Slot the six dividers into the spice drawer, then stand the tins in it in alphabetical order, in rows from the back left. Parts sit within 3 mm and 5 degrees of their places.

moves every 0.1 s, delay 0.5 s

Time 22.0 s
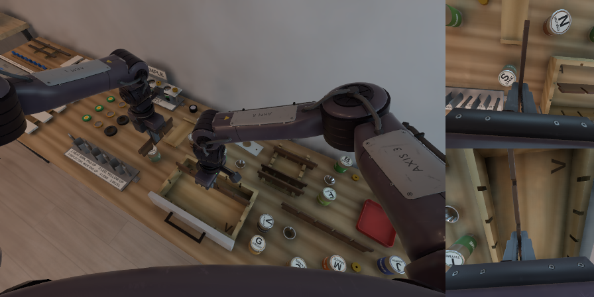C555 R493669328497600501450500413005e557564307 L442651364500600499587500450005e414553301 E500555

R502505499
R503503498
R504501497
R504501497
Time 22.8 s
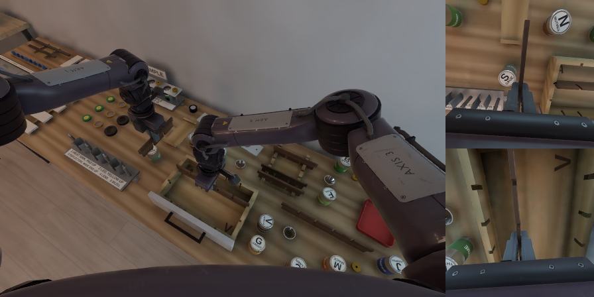C555 R492673328497600501450500413005e555566306 L442651364500600499587500450005e414553301 E500555

R503506498
R503506498
R502505498500500499500
R502505499
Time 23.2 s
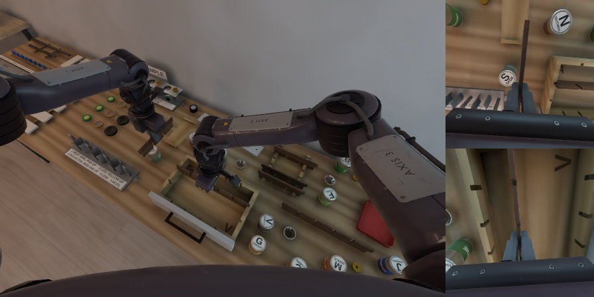C555 R493674327497600501450500413005e556567306 L442651364500600499587500450005e415553301 E500555

R501505499499500499500
R501505499
R500505499
hold
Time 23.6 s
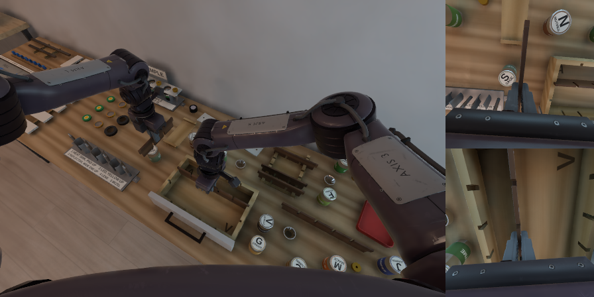C555 R492677328498600501450500413005e554567306 L442651364500600499587500450005e415553301 E500555

R501501499500500499500
hold
hold
R501499499500500500500
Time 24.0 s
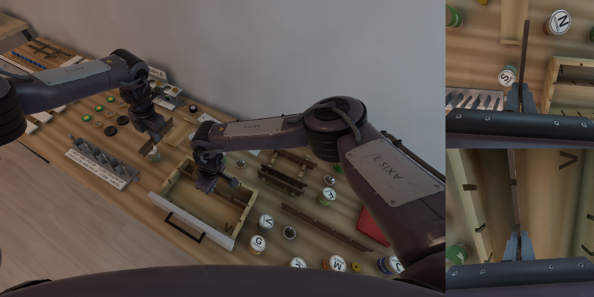C555 R492679328499600500450500413005e551569305 L442651364500600499587500450005e414553301 E500555

hold
hold
hold
R501499499500500500511
hold
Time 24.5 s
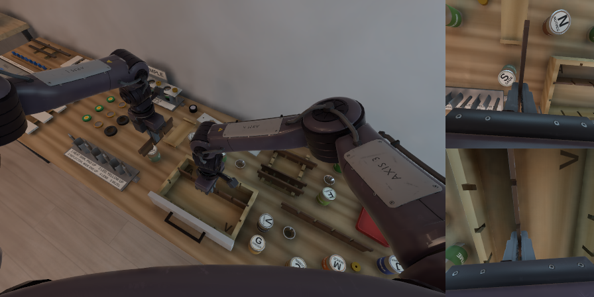C555 R492679328500600500450500413005e550570306 L442651364500600499587500450005e414553302 E500555

hold
hold
hold
hold
R501489499 L504499494
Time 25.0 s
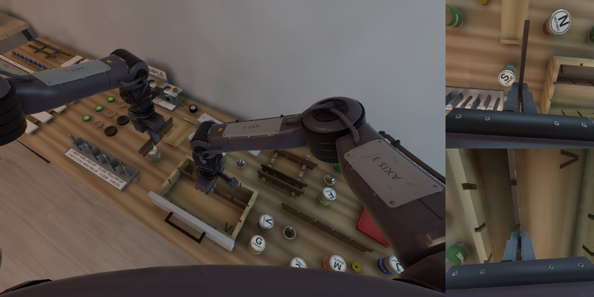C555 R492679328500600500450500413005e551569305 L442651364500600499587500450005e414553301 E500555

R501476498 L508499490
R502463499 L511499485
R504456497500500500506 L513499482
R518461493e522476505 L516499479
R534472488 L518499477
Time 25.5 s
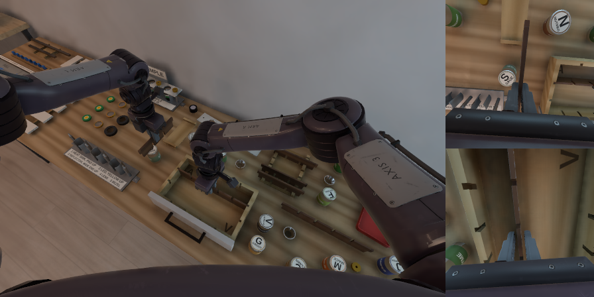C555 R492679328500600500450500413016e551569305 L442651364500600499587500450005e414553301 E500555

R544484484 L519499477
R548492483 L520499476
R549498482 L518499476
R549499482e543494487 L517499476e500499500
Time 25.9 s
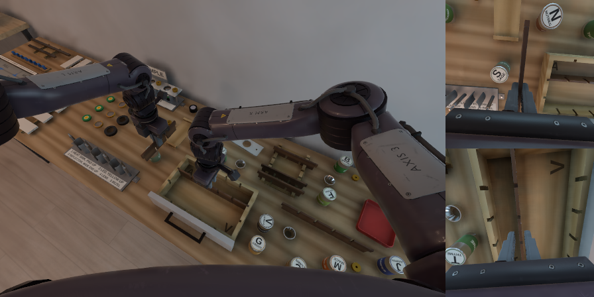C555 R493665328500600500450500413016e556562307 L446651359500600499587500450005e411553300 E500555

R548500482500501499500e542494484 L517499477
R548500482e541494481 L517499478
R549501482 L515500480
R548499483 L513499482
